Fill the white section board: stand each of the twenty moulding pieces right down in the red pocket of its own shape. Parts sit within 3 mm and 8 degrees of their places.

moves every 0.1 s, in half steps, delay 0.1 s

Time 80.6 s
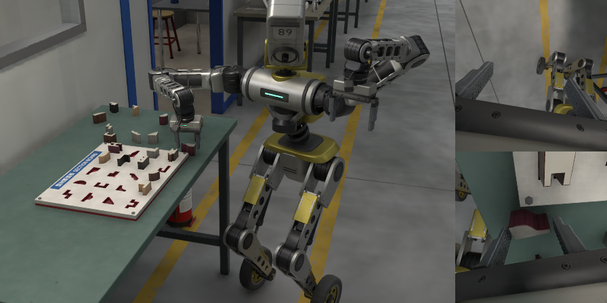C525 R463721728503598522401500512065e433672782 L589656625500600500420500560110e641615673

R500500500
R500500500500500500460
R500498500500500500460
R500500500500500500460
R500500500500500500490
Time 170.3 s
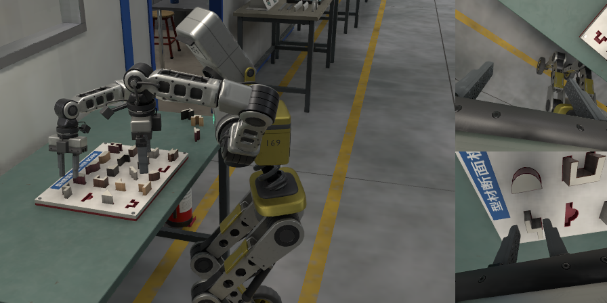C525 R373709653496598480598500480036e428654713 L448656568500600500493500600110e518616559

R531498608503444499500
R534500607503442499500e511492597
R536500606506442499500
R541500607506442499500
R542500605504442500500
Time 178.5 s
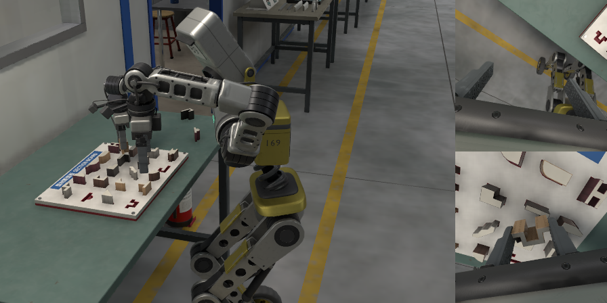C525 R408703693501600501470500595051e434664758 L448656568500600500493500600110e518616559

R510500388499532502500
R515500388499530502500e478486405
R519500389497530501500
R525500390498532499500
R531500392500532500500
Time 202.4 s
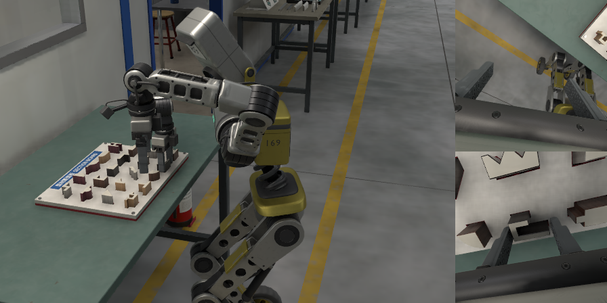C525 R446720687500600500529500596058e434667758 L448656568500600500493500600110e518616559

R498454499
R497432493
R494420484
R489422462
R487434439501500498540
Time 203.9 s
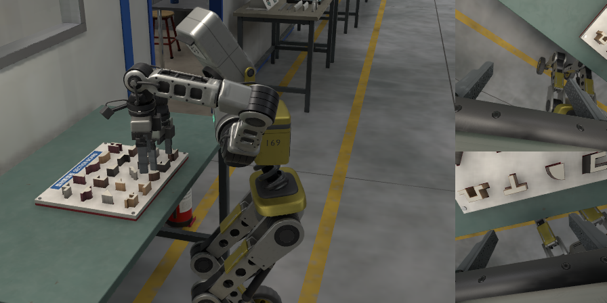C525 R448695647500600501529499596110e428649716 L448656568500600500493500600110e518616559

hold
hold
hold
hold
hold
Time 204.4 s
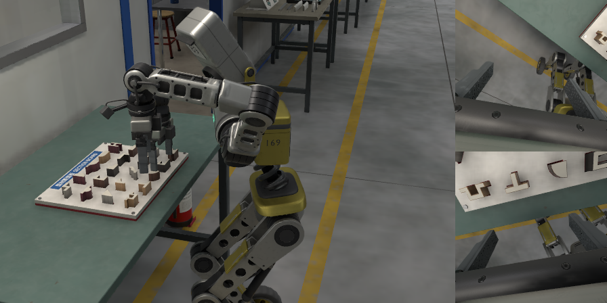C525 R448695647500600500529500596110e428649716 L448656568500600500493500600110e518616559

hold
hold
hold
hold
hold
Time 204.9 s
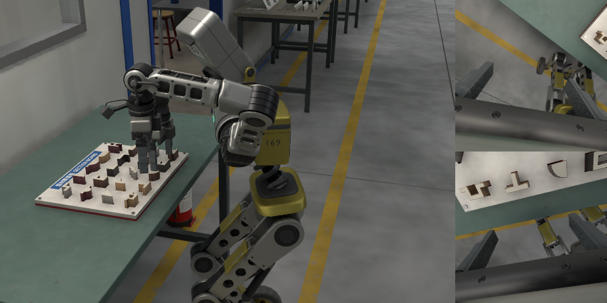C525 R448695647500600500529500596110e428649716 L448656568500600500493500600110e518616559

done
